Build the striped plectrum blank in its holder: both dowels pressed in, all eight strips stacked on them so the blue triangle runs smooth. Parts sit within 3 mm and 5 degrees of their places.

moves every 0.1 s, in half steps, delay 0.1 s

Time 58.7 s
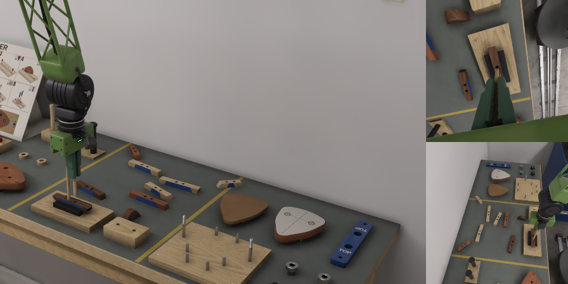C524 R421702617500600500449500414006e400533575

R500522500
R499526502
R500528500
R500532500
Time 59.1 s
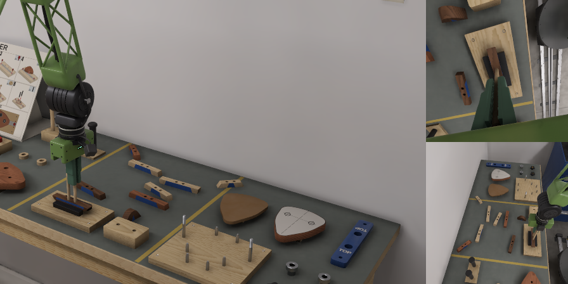C524 R421707617500600500449500414006e402536578

R500536500
R500538500
R500532500
R500530500
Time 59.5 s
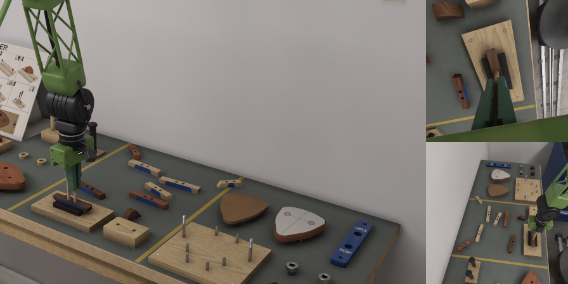C524 R421711617500600500449500414006e403539582

hold
hold
R500514500
R500500500
R500498500
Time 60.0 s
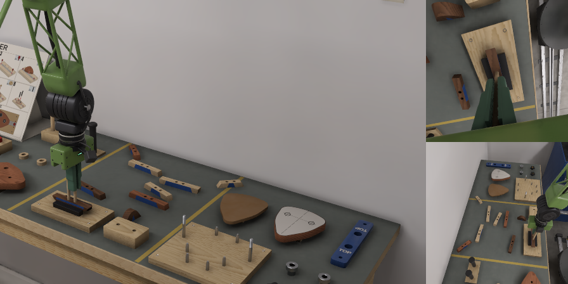C524 R421711617500600500449500414006e403539582

hold
hold
R500498500500500500526
hold
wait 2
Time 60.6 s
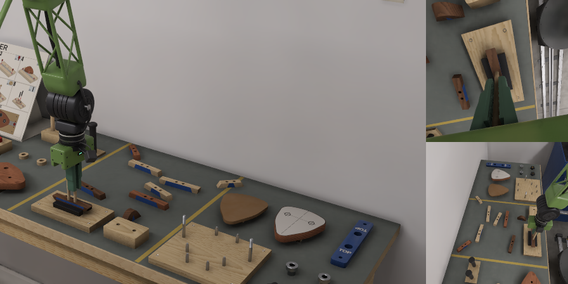C524 R421711617500600500449500414013e403539582

hold
hold
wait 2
R500476500
R500448500
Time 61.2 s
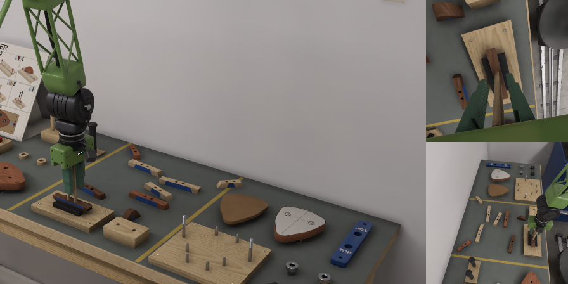C524 R421711617500600500449500414032e403539582

R501418498
R502404501
R509396504
R519402511501500503500
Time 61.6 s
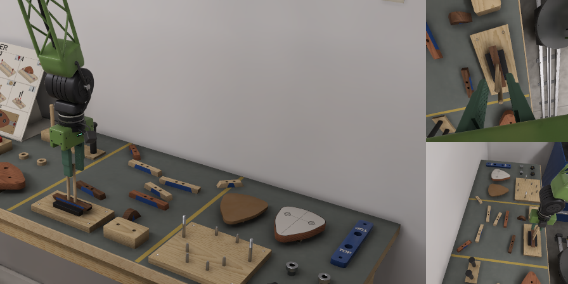C524 R421695617500600500449500414032e397529569

R547430527502498505500
R572462540503498508500
R587498549505498509500
R589520550506498510500
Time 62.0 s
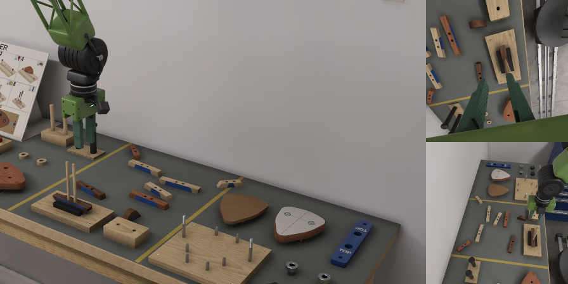C524 R430679622497600501450500413032e398524560

R585536548506498510500
R584546547506498510500
R582552547505498507500
R581554544505498507500
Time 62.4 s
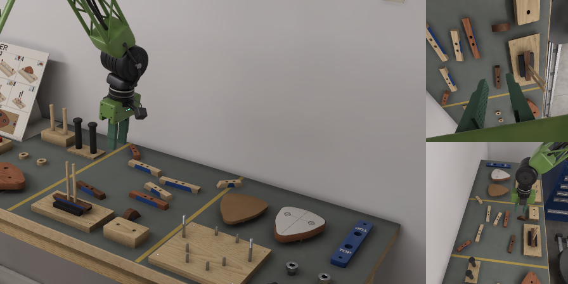C524 R448685633489599505451499413032e413534568

R579554543505498507500
R579556543505498507500
R578558545505498507500
R578556545505500507500
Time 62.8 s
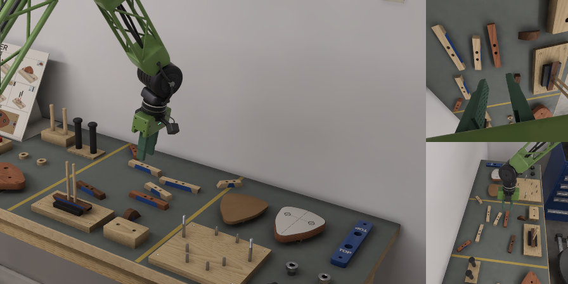C524 R465697642483598508453499412032e429548578

R578556545506500510500
R579556543506498510500
R577558542505498507500
R568556538505498504500
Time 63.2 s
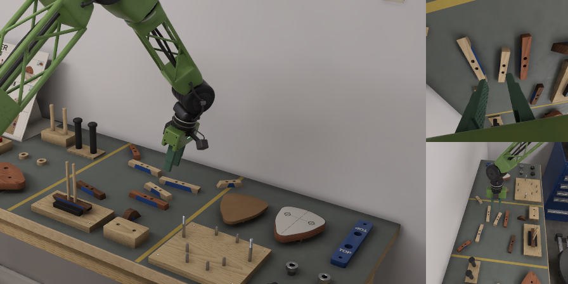C524 R482709652476596512454499411032e445564585

R549552528505500504500
R528542516503500504500
R511522505
R504508502
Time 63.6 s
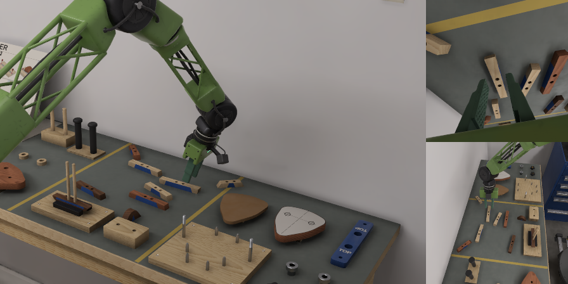C524 R493720658472595513455499411032e455578590

hold
hold
hold
hold
hold
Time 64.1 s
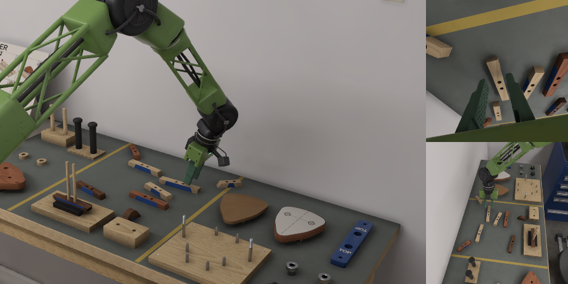C524 R494721658472595514455500411032e455579590

R500514500
R498528499
R498534499
R501528498
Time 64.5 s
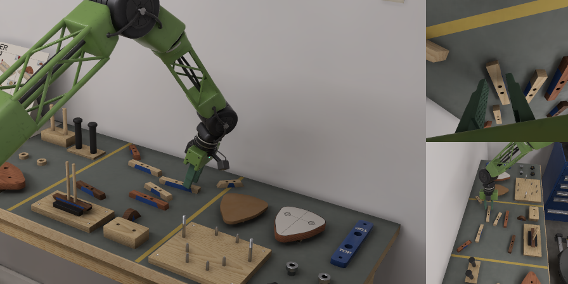C524 R493725658472595514455500411032e456580591

R501516498
R500506500
hold
R502500501500500500468
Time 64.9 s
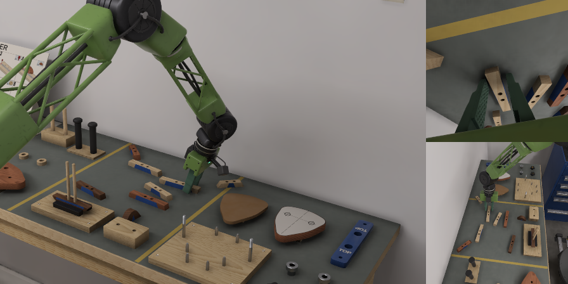C524 R493728658472595514455500411032e457583592

hold
R500500500
hold
hold
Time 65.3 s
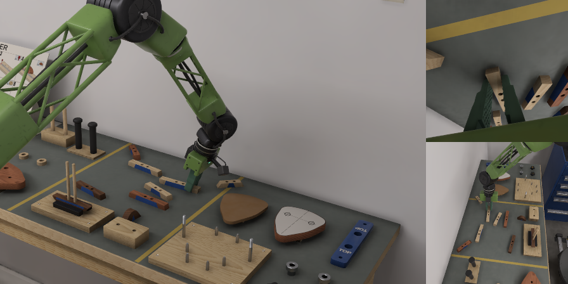C524 R493728658472595514455500411018e457583592

hold
hold
hold
R495476497
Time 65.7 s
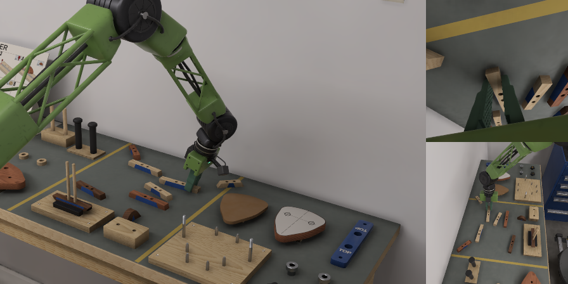C524 R493728658472595514455500411017e457583592

R484452492
R457438474
R431444460500502500500
R415444452
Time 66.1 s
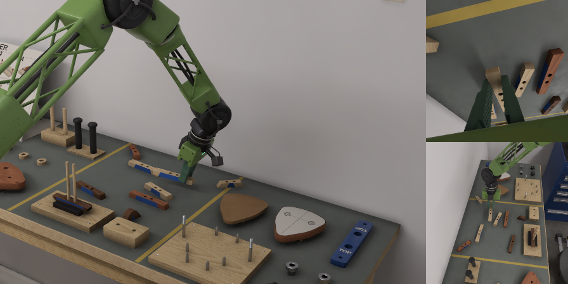C524 R487719655473595514454500411017e453575589

R411446450500502500500
R411450450499502502500
R411448450499502502500
R413448451499502502500
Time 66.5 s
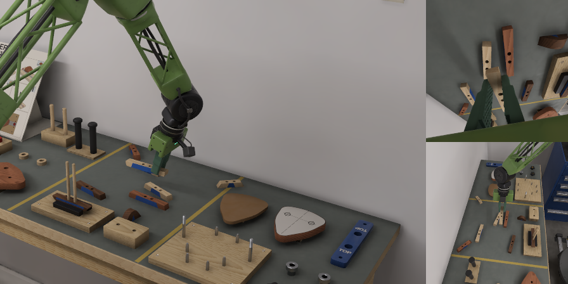C524 R469707644473595515452501412017e440558582

R411448450499502502500
R412448448497502501500
R412448448
R413450451500502500500
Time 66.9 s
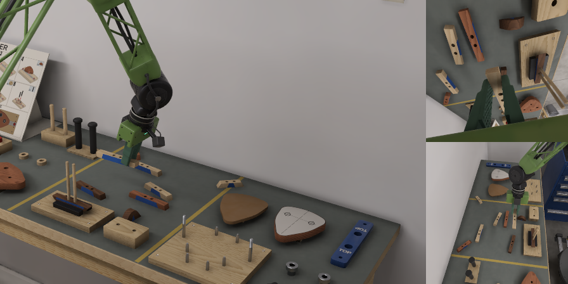C524 R450696633473595515451500413017e427543573

R416454453
R434466461499502502500
R454480475
R477494489
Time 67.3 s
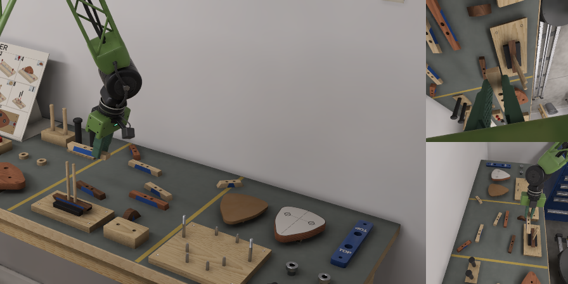C524 R434687624474595516449500414017e414531563

hold
hold
R502500501
hold
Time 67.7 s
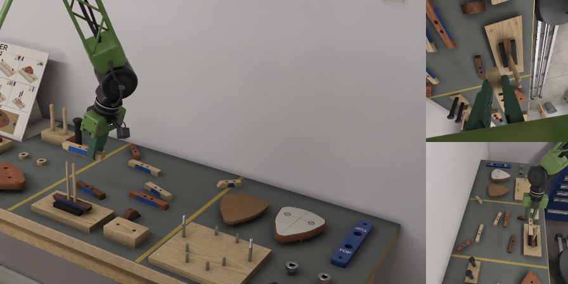C524 R432687623473595515450500414017e412530562

hold
hold
R479502479
R462504459
R462502459
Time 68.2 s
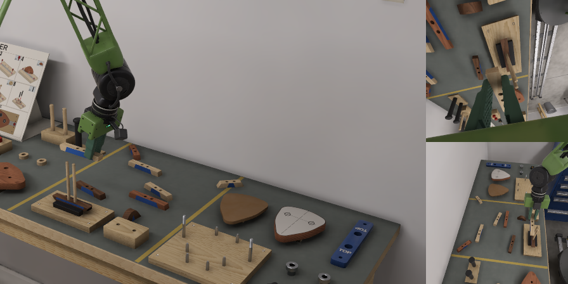C524 R429687620473595515450500414017e411529561

R475504474
R487508489
R495510496
R500516500
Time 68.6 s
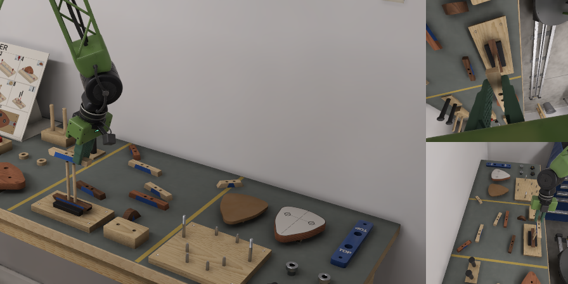C524 R425688615473595515450500414017e409527559

R500522500
R500534500
R500548500
R500564500
